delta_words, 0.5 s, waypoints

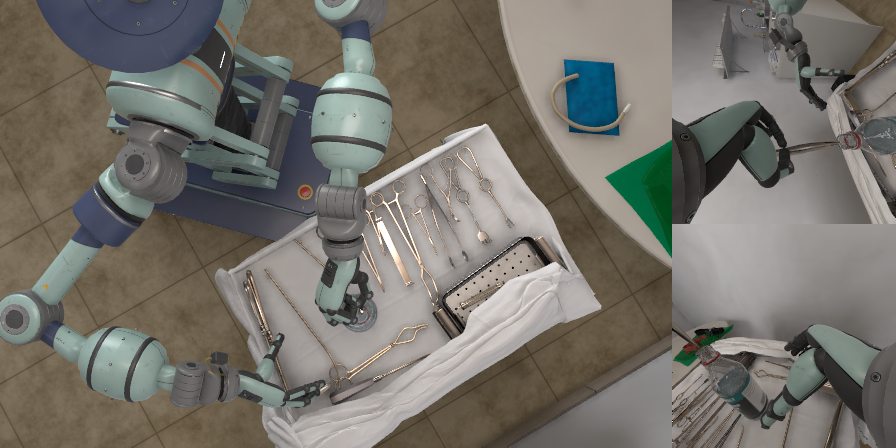R -71 1336 -155, 59 63 51, 65 0 -76, 96, tips 15 -12 123, 21 106 124, 4 106 125, -13 107 122. L 41 1167 -54, 57 63 -53, 66 3 75, 0, tips 18 -35 106, 19 -54 108, 7 -45 63, -10 -43 55. Camera 1525, 0 100 8, 100 0 0

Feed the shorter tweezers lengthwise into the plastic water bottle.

R right 0 L right 2 down 52 near 5t500494497i500504497m500500500r500500500
